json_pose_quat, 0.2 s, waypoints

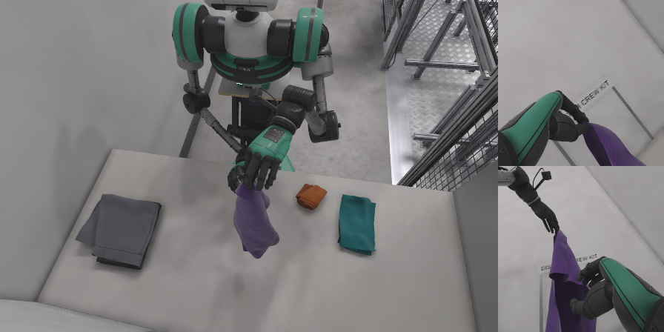R 466 76 1074, 82 57 2, 33 -51 79, 35, tips 15 22 124, 21 72 126, 4 72 126, -12 73 122, -27 75 109. L 588 123 1384, 62 -23 -75, -71 25 -66, 0, tips 15 -40 125, 22 -51 126, 9 -53 127, -13 -48 121, -28 -49 109. Base. Camera 855 219 1950, -47 -16 -87, -20 98 -8
{"right": {"position": [0.466, 0.076, 1.074], "rotation": [0.112, 0.506, 0.483, 0.706], "gripper": 0.035, "thumb": [0.015, 0.022, 0.124], "index": [0.021, 0.072, 0.126], "middle": [0.004, 0.072, 0.126], "ring": [-0.012, 0.073, 0.122], "little": [-0.027, 0.075, 0.109]}, "left": {"position": [0.588, 0.123, 1.384], "rotation": [0.201, -0.537, 0.766, -0.290], "gripper": 0.000, "thumb": [0.015, -0.040, 0.125], "index": [0.022, -0.051, 0.126], "middle": [0.009, -0.053, 0.127], "ring": [-0.013, -0.048, 0.121], "little": [-0.028, -0.049, 0.109]}, "base": [0.000, 0.000, 0.000]}

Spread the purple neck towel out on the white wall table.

{"right": {"position": [0.466, 0.074, 1.063], "rotation": [0.050, 0.531, 0.467, 0.706], "gripper": 0.036}, "left": {"position": [0.588, 0.122, 1.385], "thumb": [0.020, -0.081, 0.102], "index": [0.018, -0.026, 0.113], "middle": [0.005, -0.038, 0.119], "ring": [-0.013, -0.047, 0.121], "little": [-0.027, -0.049, 0.109]}}
